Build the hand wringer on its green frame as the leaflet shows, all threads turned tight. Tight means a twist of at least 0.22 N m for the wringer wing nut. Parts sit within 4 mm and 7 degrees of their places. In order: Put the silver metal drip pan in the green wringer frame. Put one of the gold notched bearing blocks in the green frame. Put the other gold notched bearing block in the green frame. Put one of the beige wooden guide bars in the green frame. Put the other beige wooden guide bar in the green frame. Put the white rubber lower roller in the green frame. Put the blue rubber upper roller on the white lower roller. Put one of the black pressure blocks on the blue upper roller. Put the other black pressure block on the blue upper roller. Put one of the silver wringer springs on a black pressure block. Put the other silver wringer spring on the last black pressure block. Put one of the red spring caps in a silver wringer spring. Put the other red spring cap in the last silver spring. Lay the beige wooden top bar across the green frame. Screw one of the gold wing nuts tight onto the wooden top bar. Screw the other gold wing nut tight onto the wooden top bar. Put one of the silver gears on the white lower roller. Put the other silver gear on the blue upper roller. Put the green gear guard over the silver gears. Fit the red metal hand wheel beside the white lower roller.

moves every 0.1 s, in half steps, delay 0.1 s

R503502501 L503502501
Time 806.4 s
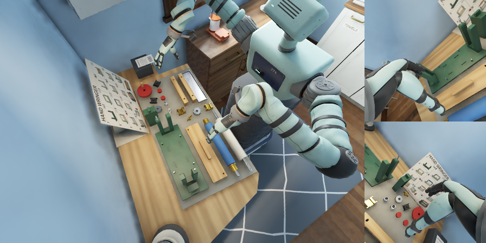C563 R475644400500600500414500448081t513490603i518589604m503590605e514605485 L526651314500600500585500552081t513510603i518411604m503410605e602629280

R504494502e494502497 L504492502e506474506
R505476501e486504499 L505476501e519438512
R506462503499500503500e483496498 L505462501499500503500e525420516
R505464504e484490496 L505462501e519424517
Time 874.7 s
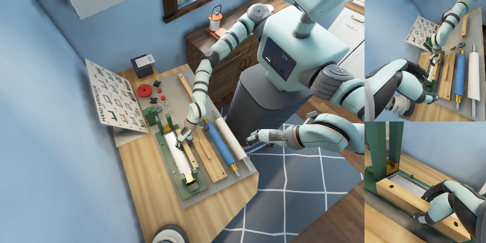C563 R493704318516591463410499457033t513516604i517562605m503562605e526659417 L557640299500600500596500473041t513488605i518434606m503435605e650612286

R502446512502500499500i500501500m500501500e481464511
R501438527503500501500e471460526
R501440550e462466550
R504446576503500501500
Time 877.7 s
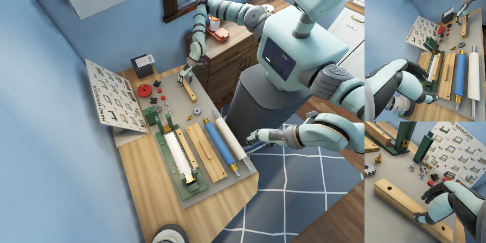C563 R494703417508598480409499458034t513516604i518563605m503563605e524646508 L556640299500600500596500473041t513488605i518434606m503435605e650612286

R503524501
R503514501
hold
hold
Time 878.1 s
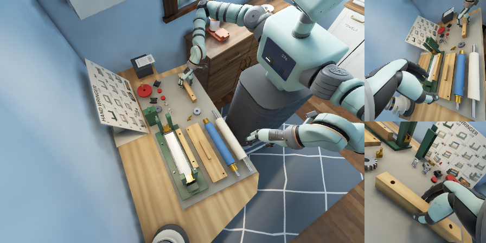C563 R494708416509598481409500458034t513516604i518563605m503563605e523649507 L556640299500600500596500473041t513488605i518434606m503435605e650613286

R501502502t500502500i500497500m500497500
Rt500505500i500495500m500495500
Rm500495500
Rt500504500i500495500m500495500
Rt500503500i500495500m500495500
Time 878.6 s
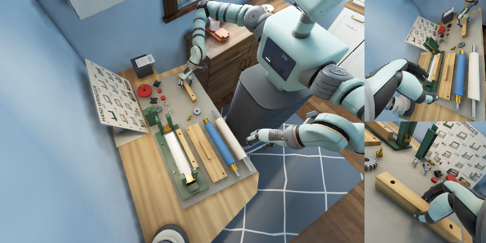C563 R494708416509598481409500458027t513520604i517559605m503559605e523649507 L556640299500600500596500473041t513488605i518434606m503435605e650613286

Rt500503500i500497500m500499500
Rt500505499i500497499m500498499
Rt501516496i500491497m500495498
Rt502526490i499483494m500491496
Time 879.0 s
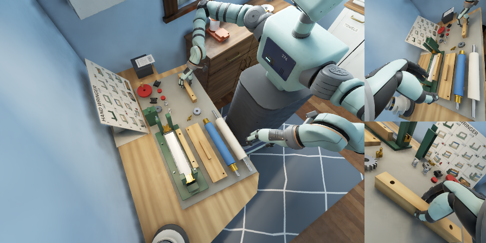C563 R494708416509598481409500458023t513521605i518557606m503557606e523649507 L556640299500600500596500473041t513488605i518434606m503435605e650613286

Rt503527489i499482493m501490496
R501500502t503528489i499481493m501489496
R501494502t503527489
R503484501
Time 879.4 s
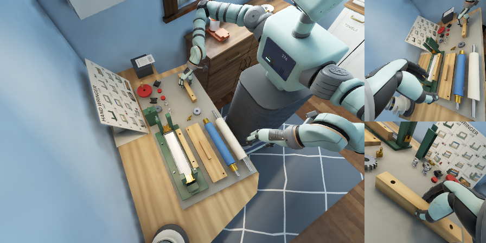C563 R494708416509598481409500458020t513524604i517556605m504557605e523649507 L556640299500600500596500473041t513488605i518434606m503435605e650613286

R503472501
R501462502
R501458502
R502462499
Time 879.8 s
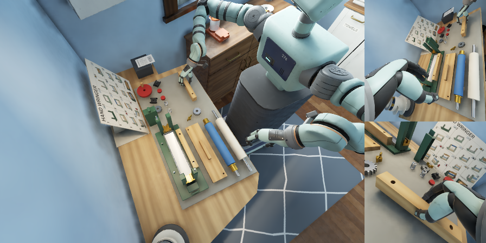C563 R494702417509598481409500458020t513523604i517556605m504556605e523646507 L556640299500600500596500473041t513488605i518434606m503435605e650613286

R501478502
R501494502
hold
hold
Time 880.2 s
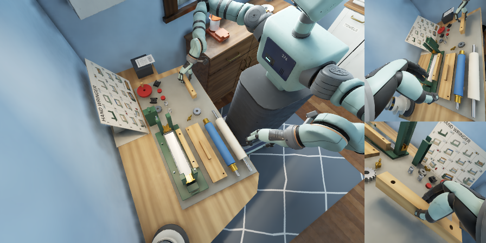C563 R494697417508598481409500458020t513523604i517556605m504556605e523643508 L556640299500600500596500473041t513488605i518434606m503435605e650613286

hold
hold
R502502499
hold
hold
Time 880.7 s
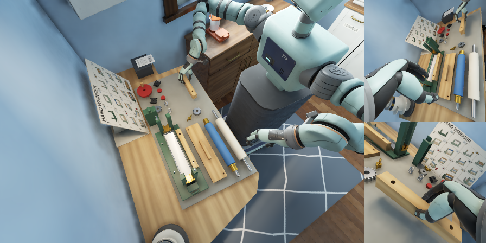C563 R494697416509598481409500458020t513523604i517556605m504556605e523643508 L556640299500600500596500473041t513488605i518434606m503435605e650613286

hold
R503482501
R503466501
R503462501
R501466502
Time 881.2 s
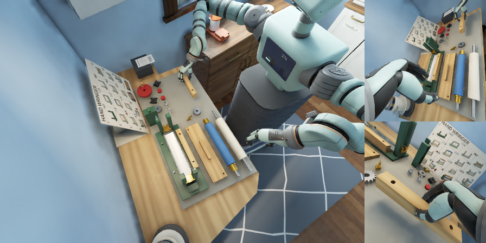C563 R494693416509598481409500458020t513523604i517556605m504556605e523641508 L556640299500600500596500473041t513488605i518434606m503435605e650612286

R501480502
hold
hold
B500500501
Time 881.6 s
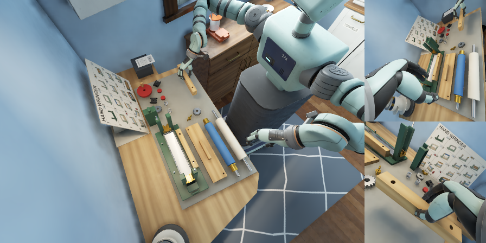C563 R494688416509598481409500458020t513523604i517556605m504556605e524638508 L556640299500600500596500473041t513488605i518434606m503435605e650613286

B501500510
B504499525
R502500499 B507498541
B509498554
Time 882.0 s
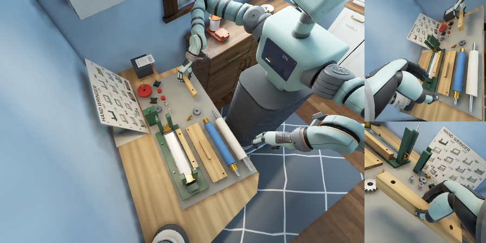C563 R494688409509598482412500453020t513523604i516556605m504556605e520638504 L562640295500600500598500478041t513488605i518434606m503435605e654612287

B510498560
B511498561
B510498557
B507498547
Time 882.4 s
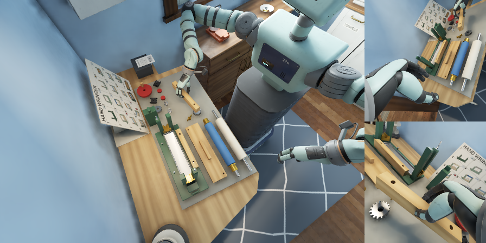C563 R492688383513598484422500438020t513523604i516556605m504556605e501638483 L580640284500600500600500496041t513488605i518434606m503435605e672613293

B505499532
B503500514
hold
hold
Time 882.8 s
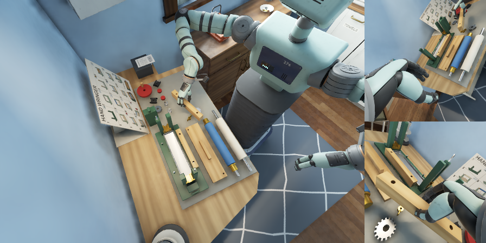C563 R494688372514598485427500432020t513523604i516556605m504556605e493638469 L589640280500600500600500504041t513488605i518434606m503435605e682613298

R501464502 B500500500
R501426502
R501404502
R502396499
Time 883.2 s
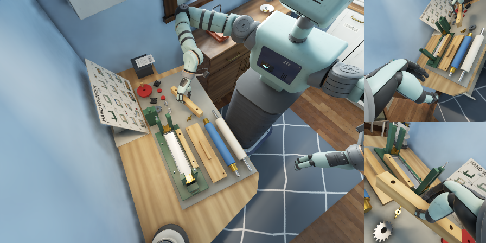C563 R494677372514598485427500432020t513523604i516556605m504556605e493634469 L589640280500600500600500504041t513488605i518434606m503435605e682612297

R499394494
R495396482500502500500
R486404464500506500500
R480416445500510500500
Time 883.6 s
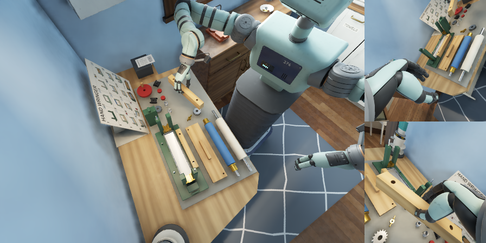C563 R493654369514598485426500433020t513523604i516556605m504556605e494625467 L589640280500600500600500504041t513488605i518434606m503435605e682612297

R475438424500512500500
R472458410498512501500
R468478403498514501500
R465494403497516502500
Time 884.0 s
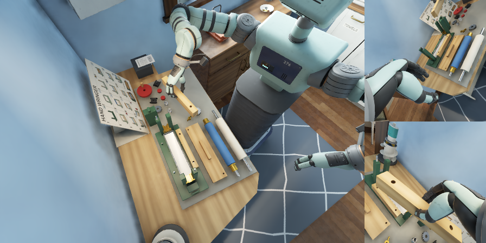C563 R486641351513598484420501439020t513523604i516556605m504556605e491621448 L589640280500600500600500504041t513488605i518434606m503435605e682612297

R467504402497516502500
R467510402497514502500
R464526405497514502500
R465544411497514502500
